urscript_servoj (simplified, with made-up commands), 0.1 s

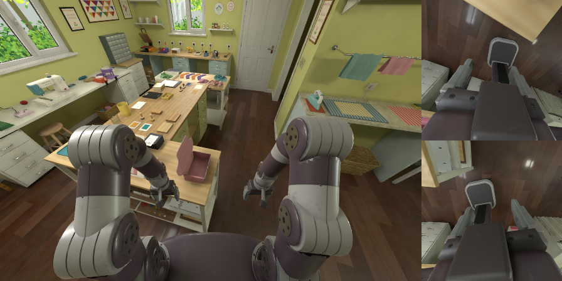R joints 6 17 16 133 0 13 -6, 321 -213 203, 1 0 -100, 0 -100 0, 85. L joints 4 6 34 122 0 18 -4, 318 208 201, -1 0 -100, 0 -100 0, 84. Torso joints 874. Base. Camera 22 1 873, 72 0 -70, 0 -100 0
right: servoj([0.0963, 0.3006, 0.2864, 2.3175, 0.0071, 0.2310, -0.1014])
right: rq_move(25)
left: servoj([0.0730, 0.1129, 0.5886, 2.1379, -0.0004, 0.3101, -0.0710])
left: rq_move(26)
set_torso([0.874])
set_base([0.000, 0.000, 0.0000])

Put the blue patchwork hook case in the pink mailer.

right: servoj([0.0993, 0.3031, 0.2860, 2.3149, 0.0069, 0.2327, -0.1043])
left: servoj([0.0694, 0.1133, 0.5882, 2.1371, -0.0014, 0.3108, -0.0663])
set_base([-0.007, 0.042, -0.0851])
